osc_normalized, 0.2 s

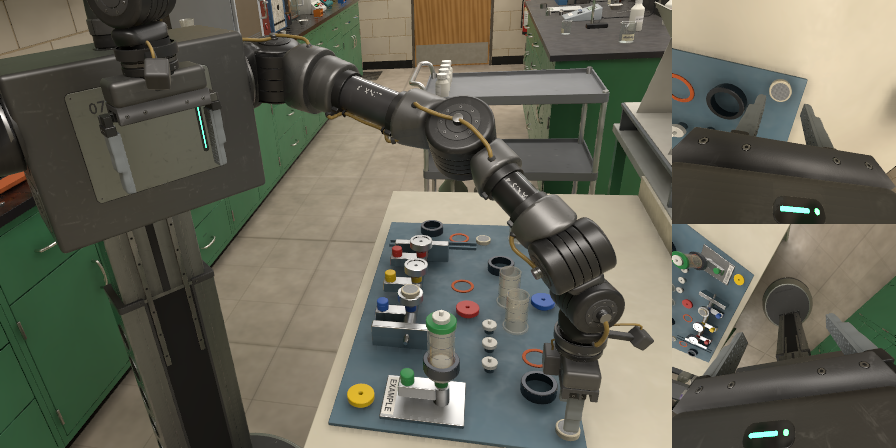R 315 -36 496, 0 0 -100, 0 -100 0, 110. L 647 369 66, 0 0 -100, 64 -77 -1, 50. Camera 971 -232 738, -74 48 -46, 58 81 -9

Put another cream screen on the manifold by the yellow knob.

[0.011, 0.083, -0.001, 0.000, 0.000, 0.061, -1.00, -0.096, 0.165, 0.001, 0.000, 0.000, 0.064, 0.10]
